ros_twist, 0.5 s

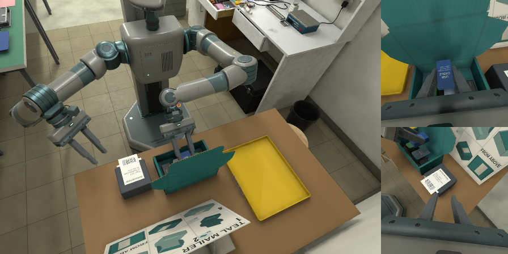R 592 -387 168, 45 33 -83, 67 -74 7, 40. L 702 -80 105, 76 1 -64, 1 -100 0, 43. Base. Camera 1040 -271 897, -50 28 -82, 39 92 7

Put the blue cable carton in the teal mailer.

right_twist: {linear: {x: 0.001, y: 0.000, z: 0.000}, angular: {x: 0.00, y: 0.01, z: 0.00}}
right_gripper: {position: 0.040}
left_twist: {linear: {x: 0.000, y: 0.000, z: 0.000}, angular: {x: 0.00, y: 0.00, z: 0.00}}
left_gripper: {position: 0.032}
cmd_vel: {linear: {x: 0.000, y: 0.000}, angular: {z: 0.000}}
